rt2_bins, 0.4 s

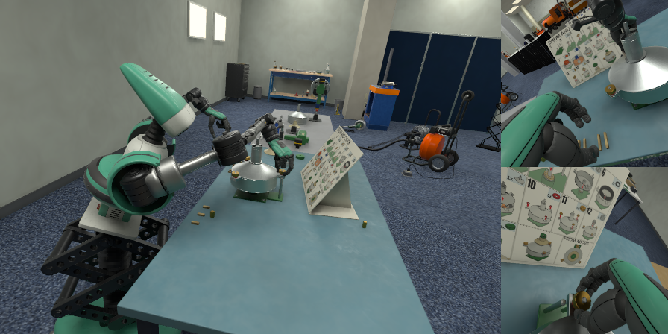R 649 28 129, 1 0 -100, 63 -78 1, 20, tips 12 29 124, 23 64 125, 6 64 126, -10 43 56, -22 41 51. L 414 300 201, 12 -13 -98, -97 20 -14, 36, tips 15 -21 124, 23 -72 125, 6 -72 125, -10 -40 66, -21 -39 60. Base. Camera 218 -1064 598, 24 90 -37, 97 -22 8

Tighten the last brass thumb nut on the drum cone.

0 127 129 127 129 129 145 236 116 105 137 130 141 132 128 142 134 128 128 128 128 128 128 128 128 128 128 128 128 160 128 128 128 128 128 128 128 128 128 128 128 128 128 128 128 128 128 128
